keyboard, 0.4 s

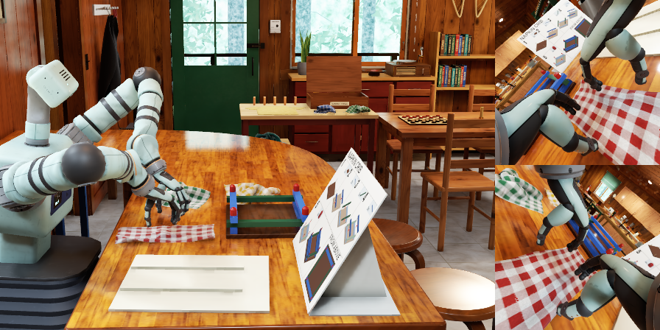R -236 571 1634, -4 100 9, 90 0 43, 56, tips 13 5 104, 17 73 105, 4 73 105. L -221 570 1723, -2 100 -9, -95 1 32, 56, tips 13 -5 104, 18 -73 106, 4 -73 105. Base. Camera 1626, 0 24 97, 100 0 0

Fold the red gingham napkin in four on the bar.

R> d8 f25 w4 e4 L> a11 f24 s5 q6
